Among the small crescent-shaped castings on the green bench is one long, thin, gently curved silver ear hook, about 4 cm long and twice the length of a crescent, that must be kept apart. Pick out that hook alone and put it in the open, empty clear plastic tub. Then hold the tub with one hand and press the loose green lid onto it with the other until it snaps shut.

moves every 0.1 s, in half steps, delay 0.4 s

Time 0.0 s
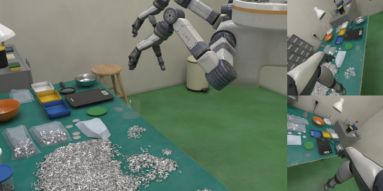C523 R500585628500600500404500529096t515488623i521606624m504606625r487607622l472604602e548553683 L500599551499600500596501471096t515512623i521394624m504394625r487393622l472396602e561595509

hold
Lm500502500
Li498500500m500519499r500511501l500502501
Li496500500m500544485r500542494l502524507
Li495500500m501554462r502563467l506554496
Lm502540457r503550448l507560468
Li498500500m502517470l505537455
Lm501504488l501510466
Lm500501494l500500486
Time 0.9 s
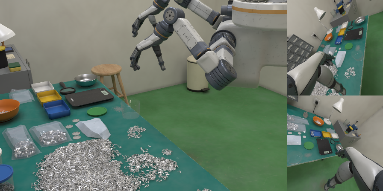C523 R500585628500600500404500529096t515488623i521606624m504606625r487607622l472604602e548553683 L500599551499600500596500471080t515512623i517394624m504440608r488439612l474425609e561595509

Lt500499500i500501500m500500495r500499495l500499494
L496506497500496500500t500488501i500511501
L493514494503490501500t500485501i500513501
L487526491505482502500t500487499i500515495
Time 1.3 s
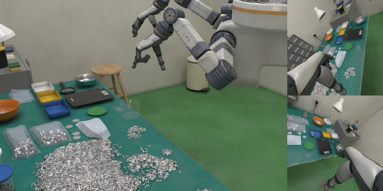C523 R500585628500600500404500529096t515488623i521606624m504606625r487607622l472604602e548553683 L500599551499600500596500471072t515512623i515395624m506457578r490461570l478462563e561595509

L481534487505476502500t500489493i500514487
L477542484505470502500t500487484i500513483
L476546482506468504500t501490485i501510489
L474546483506466504500t501490489i501510495
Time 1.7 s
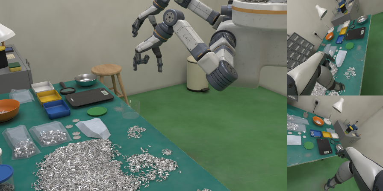C523 R500585628500600500404500529096t515488623i521606624m504606625r487607622l472604602e548553683 L499602550499600502598502478049t515498624i515410624m506457574r490460566l479461560e562597509

L474548483506466504500t501489496i501509499
L474548483508466503500t501488499i501511500
L474546483508466503500t501491500i501505500
L474548481506466504500i501505500
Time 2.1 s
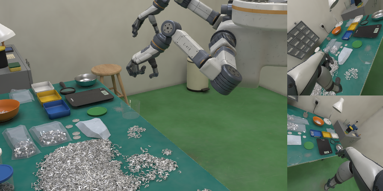C523 R500585628500600500404500529096t515488623i521606624m504606625r487607622l472604602e548553683 L494611547497600506600504499029t516485609i516425608m506457574r490460566l479461560e565600509

L476548482506466504500t500496500
L476548482508466503500t499504499i500504499r500500499l500500499e493510503
L474548481508466503500t500496496i501510495m500500498r500500497l500500498e486510504
L474546483506466504500t500500499i500502499m500500501r499500500l501500500e486502502
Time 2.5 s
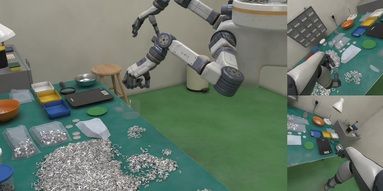C523 R500585628500600500404500529096t515488623i521606624m504606625r487607622l472604602e548553683 L487622543492599510596505528010t518471607i518435608m506457574r490460566l479461560e568601509

L474546483505466502500t501493498i501505498m500500499r500500499l501500499
L474548483505466502500t500500502i499495503m500500501r500500502l500500501
L474548483506466504500r500500501
L476548482508466503500l500500501
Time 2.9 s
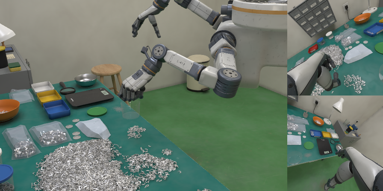C523 R500585628500600500404500529096t515488623i521606624m504606625r487607622l472604602e548553683 L481633539487598513586504552004t517469604i519443605m506457573r490460565l479461559e566603509

L476548482508466503500
L475550481506466504500
L475554481505468502500
L481560478505474502500
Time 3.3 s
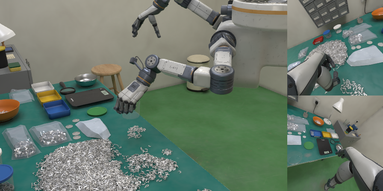C523 R500585628500600500404500529096t515488623i521606624m504606625r487607622l472604602e548553683 L475643535482597514570502572006t517468606i518438608m506457574r490460566l478461560e560598509

L489562472505484502500
L494552474503492501500e475480512
L497540479e477480513
L499526487e486486509
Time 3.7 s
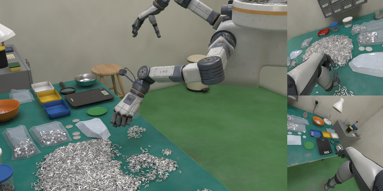C523 R500585628500600500404500529096t515488623i521606624m504606625r487607622l472604602e548553683 L470655531477596514552500586006t517468606i518438608m506457574r490460566l479461560e550590512

L501512493
hold
L500500500
hold
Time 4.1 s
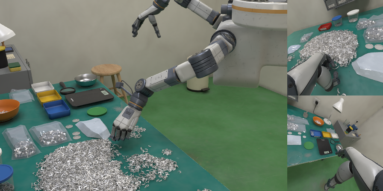C523 R500585628500600500404500529096t515488623i521606624m504606625r487607622l472604602e548553683 L469665526476596514549499587006t517468606i518438608m506457574r490460566l479461560e546586514

hold
Lt500499500i500501500
L500502500t500498499i500502499
L497506499t501492497i501507497m500500498r500499498l500500498
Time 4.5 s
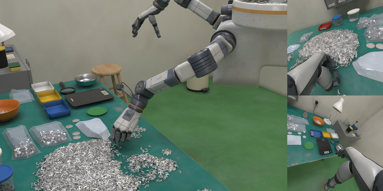C523 R500585628500600500404500529096t515488623i521606624m504606625r487607622l472604602e548553683 L469665526476596514549499587006t517468606i518438608m506457574r490460566l479461560e546586514

L496510495t501497499i501503499m500499500r500499500l501500500
L497510495t501493497i501507497m500500498r500500498l501500498
L498510496t500502501i500501501m500500501r500500501l500500501
L496510497t500497499i500504499m500500499r500500498l500500499
L496510495t499504502i499496502m500500502r500500501l500500501e483486510
L497510495r500500501
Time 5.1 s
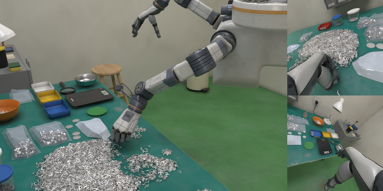C523 R500585628500600500404500529096t515488623i521606624m504606625r487607622l472604602e548553683 L468666526476596514549499587000t518463605i519443606m506456573r490459565l479461559e544585515

L500508496
L502510495t500501501r500500501
L500508496
L500500500
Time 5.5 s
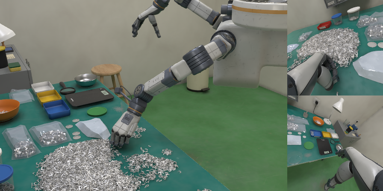C523 R500585628500600500404500529096t515488623i521606624m504606625r487607622l472604602e548552683 L468669525476596514549499587000t518463605i519444607m506457573r490460565l479461559e541583516

Li499498501
Li500498501
hold
Li500499501
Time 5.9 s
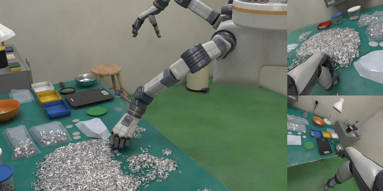C523 R500585628500600500404500529096t515488623i521606624m504606625r487607622l472604602e548553683 L468670524476596514549500587001t517465606i519442607m506457574r490460566l479461559e541583516

hold
hold
L500504500
hold
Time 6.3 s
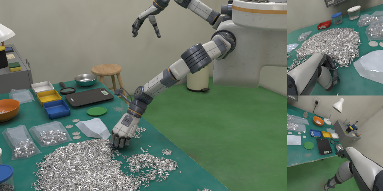C523 R500585628500600500404500529096t515488623i521606624m504606625r487607622l472604602e548553683 L468669524476596514549499587002t518465606i518440608m506457574r490460566l479461559e541583516

L500506500i499500500
hold
hold
Lt500498500i500502500
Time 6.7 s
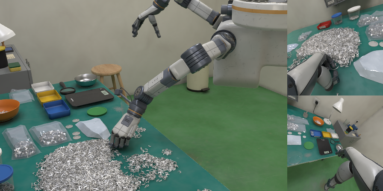C523 R500585628500600500404500529096t515488623i521606624m504606625r487607622l472604602e548553683 L468670524476596514549500587001t518465606i518441608m506457574r490460566l479461559e541583517

Lt500496500i501504500
Li501504500
Lt500497500i500504500
Li500504500
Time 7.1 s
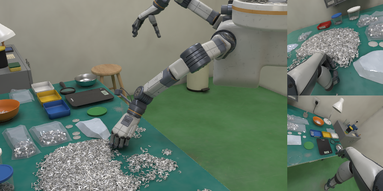C523 R500585628500600500404500529096t515488623i521606624m504606625r487607622l472604602e548553683 L467670524476596514549500587001t518465606i518441608m506457574r490460566l479461559e540583517

L502506499t500498500i500504500
L502510499t499497500
Lt500501500i500501500
L502512499t500498499i500502499m500500498r500500498l500500499
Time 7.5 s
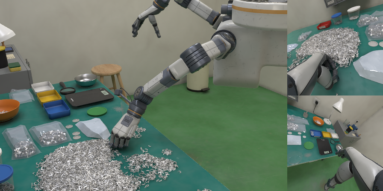C523 R500585628500600500404500529096t515488623i521606624m504606625r487607622l472604602e548553683 L467670524476596514549500587000t518461606i519446607m506457574r490460566l479461559e540583517

Li500503498m500500497r500500497l501500497
Lt500497499m500500497r500500497
Li500502499m500500497r500500497l501499497
Lm500500497r500500497
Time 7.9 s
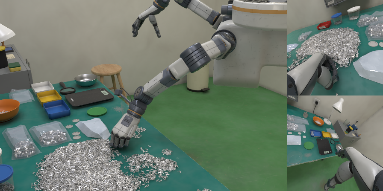C523 R500585628500600500404500529096t515488623i521606624m504606625r487607622l472604602e548552683 L467670524476596514549500587000t518461606i519447607m506457574r490460566l479461559e540583517

Lm500500497r500500497l500500498
Lm500500497r500500497l500500498
hold
L503506501m500500497r500499498l500499498
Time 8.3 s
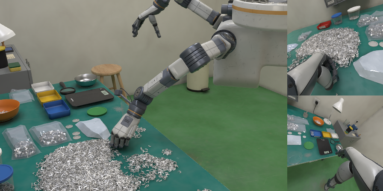C523 R500585628500600500404500529096t515488623i521606624m504606625r487607622l472604602e548553683 L467670524476596514549500587000t518461605i519447606m507457570r490460562l479460556e540583517

L503502501e498496501
L503488501e507496497
L503472501m500499499r499499499e516494492
L501458513t500499500i500502500m500499500e526506485
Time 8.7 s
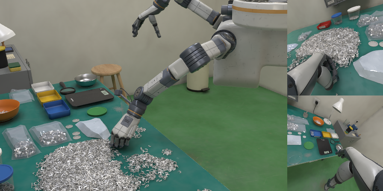C523 R500585628500600500404500529096t515488623i521606624m504606625r487607622l472604602e548553683 L467670524476596514549500587000t518461605i519447607m507457566r490460559l479460553e540583517

L504448527i500501500m500500501r500499501l500500501e525510488
L505450535i500502500m500500502r500500502e514502493
L506458541m500500503l501500502e505498497
L506464541t500498499
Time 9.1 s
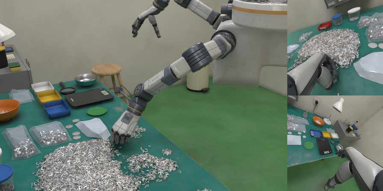C523 R500585628500600500404500529096t515488623i521606624m504606625r487607622l472604602e548552683 L468664526476596514549499587000t518461606i519447607m507456564r490458557l478459552e544582515

L507472534r500500501
L504484522
L500494509500500500500
L500500500
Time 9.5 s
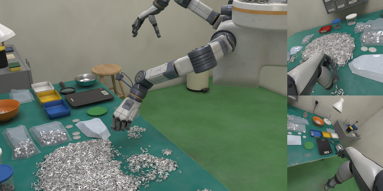C523 R500585628500600500404500529096t515488623i521606624m504606625r487607622l472604602e548553683 L470655534476596514549500587000t518461606i519448608m507456567r490458560l479459554e546582514

hold
L500500500
L502494514499504498500
L504488531499508498500
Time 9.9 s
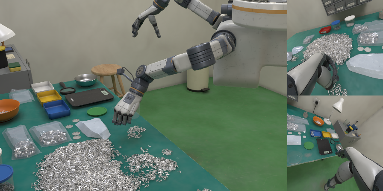C523 R500585628500600500404500529096t515488623i521606624m504606625r487607622l472604602e548553683 L470653537476596514549500587000t518461606i519448608m507456568r490458560l479459554e545581515

L509478553498514496500
L512472569498520496500
L513470584498524496500
L515474593497528495500
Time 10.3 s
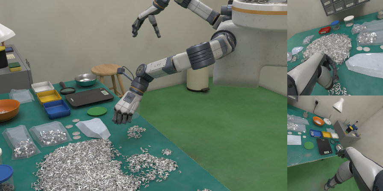C523 R500585628500600500404500529096t515488623i521606624m504606625r487607622l472604602e548553683 L471651540477596514551500586000t518461606i519448608m507456568r490458560l479459554e544579515

L514484597497530493500
L516494601497530495500
L515504599497530495500i500503498
L513508589497528495500t500497499
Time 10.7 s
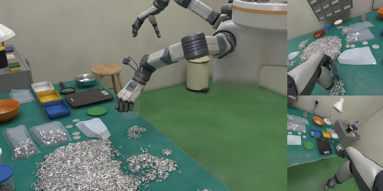C523 R500585628500600500404500529096t515488623i521606624m504606625r487607622l472604602e548553683 L474645557483597515565500576000t518461606i519448608m507456568r490458560l479459554e538571521

L512520572498522496500m500500499r500500499
L508534551499514498500i501504498l500500499
L506540532i501503498m500500498r500499498
L502534519502502499500t500498499i500502499r500500499
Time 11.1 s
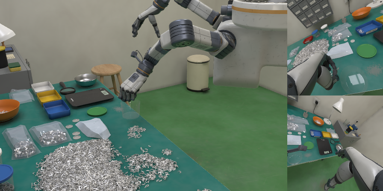C523 R500585628500600500404500529096t515488623i521606624m504606625r487607622l472604602e548553683 L478645579490598515580499559000t518460606i519448608m507456568r490458560l479459554e528563533

L501520506m499500500
L501508502m500500502r500500501l500500501
L500502500m500500502r500500501
hold
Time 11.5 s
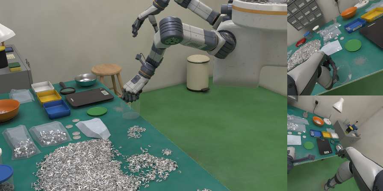C523 R500585628500600500404500529096t515488623i521606624m504606625r487607622l472604602e548553683 L479653587492598515584498554000t518460606i519448608m507456566r490458559l479459553e521565541

hold
R498506501496500500500 Lt500499499i500501499
R497516504490498502500 Lt500501500i500499500
R496526506482496504500 L500486500t500503500i500497500
R495534509476494505500 L500466500t500505500i499495500
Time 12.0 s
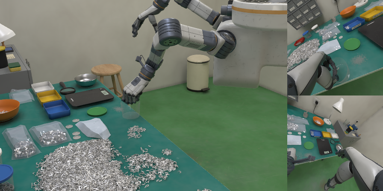C523 R500585628500600500404500529096t515488623i521606624m504606625r487607622l472604602e548553683 L479654587492598516584498554000t517460606i519448608m507456567r490458560l478459554e520566542

R493542510470494503500 L490446502498504501500t500508501i499490500m500500502r500500502l500500502
R493544510469494504500 L477432507497512499500t500506500i499492500m500501504r500502503l501502503
R493548510469494504500 L457436511495520498500m500501505r500501504
R493548510468492506500 L440452517493528499500t500501500r500501503l501501503
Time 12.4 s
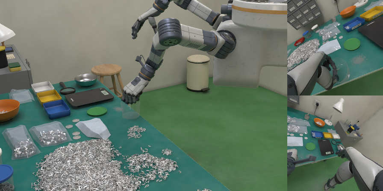C523 R499589628498599490404501527096t515488623i521606624m504606625r487607622l472604602e548558691 L479652587492598516584498554000t517462606i519446608m507456568r490458560l478459554e522564541

R492548511467492504500 L430464520491534500500m500500503r500500502l500500502
R493546508467494504500 L429468518491534500500r500500502
R488542499467494504500 L431468517492534502500l500500501
R483536488469494505500 L432468519494534501500
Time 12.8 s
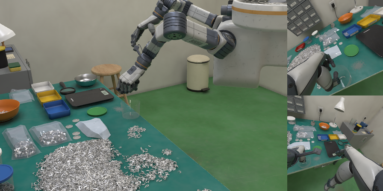C523 R498599629495594467402503522096t515488623i521606624m504606625r487607622l472604602e551571704 L473639589494599514590499545006t517469606i518437608m507457572r490460563l479461557e525558541

R476526472469494505500 L433472518493532499500
R470518454467492504500 L433472518491532500500
R466512445469494504500 L441474515492530502500
R465510444469494505500 L449476513494526501500
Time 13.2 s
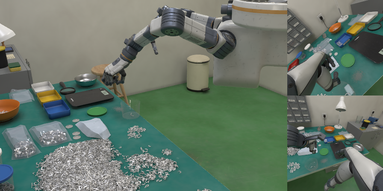C523 R496607630494585447401503516096t515488623i521606624m504606625r487607622l472604602e555582711 L459632593497600509597501523007t517469606i518437608m507457574r490460566l479461559e523557544

R468508446472494506500 L457482511496520500500
R470506454476496505500 L467486509496516502500
R476504463481498502500 L480492505496510502500
R481504469484498503500 L492496502
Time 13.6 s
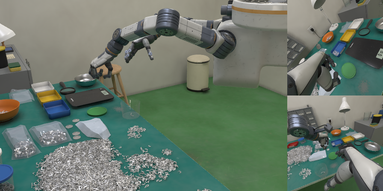C523 R489611620494570428401503510096t515488623i521606624m504606625r487607622l472604602e553592709 L446626597500600503600500500007t517469606i518437608m507457574r490460566l479461560e519559551

R490502483490498502500
R495500494
R499500498
hold
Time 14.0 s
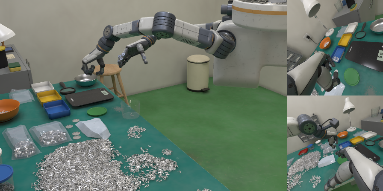C523 R482612609495554416400501506096t515488623i521606624m504606625r487607622l472604602e548601702 L438623599500600500599500488007t517469606i518437608m507457574r490460566l479461560e516562555

hold
hold
Ri501500500r500487501l500497502
Ri502500500m501500500r500460494l502476507
Ri502500500m502500500r502440468l506444494
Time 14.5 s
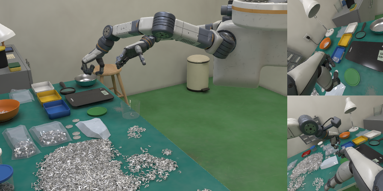C523 R481612607495552414400500505096t515488623i521606624m504606625r487607622l472604602e548601701 L438623599500600500599500488007t517469606i518437608m507457574r490460566l479461560e516562555

Rm502500500r503451451l507440465
Rr503477455l504464454
Rl501493468
Rr500500492l500501487
Rr500500497l501501495
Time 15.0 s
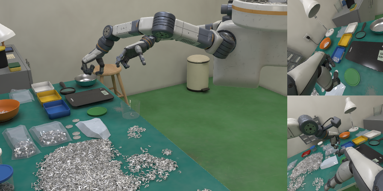C523 R481612607495552414400500505096t515488623i523606624m506606625r489544591l477547595e548601701 L438623598500600500599500488007t517469606i518437608m507457574r490460566l479461560e516562555

Lt500502502i499498503m499500501
Lt501510511i498488513m499498515r500502507l500500502
Rl500500499 Lt501522517i500472517m498480539r499495532l502503517
Lt499534514i500465511m498456547r495465553l498485542
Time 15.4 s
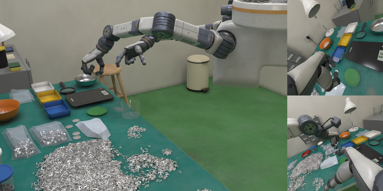C523 R481612607495552415400500505096t515488623i523606624m506606625r490540567l479539561e548601701 L438623598500600500599500488007t517469606i518437608m507457574r490460566l479461560e516562555

Lt498530506i502474502m498448532r498442545l493450544
Lt498519500i504490499m500462511r499445521l492438523
Lt498509498i503496499r500471503l494456501
Lt499504499i503495499m500488500r500484498l499479493
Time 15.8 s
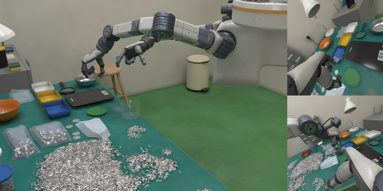C523 R481612607495552415400500505096t515488623i523606624m506606625r490540566l479539560e548601701 L438623598500600500599500488054t518492624i517408626m504438614r489454602l480463582e516562555

Ll500491496
Lm500495500
hold
hold
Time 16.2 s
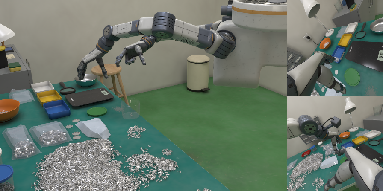C523 R481612607495552414400500505096t515488623i523606624m506606625r490540566l479539560e548601701 L438623598500600500599500488096t515511623i520396625m504399626r487398623l471401605e516562555

R500508500e500504500 L500508500e501510497
R500520500e500518500 L500520500e501522497
R500532500e500532500 L499534498e501534497
R500544500e500542500 L500542500e499540498
R500550500e502546499 L500550500e500542500
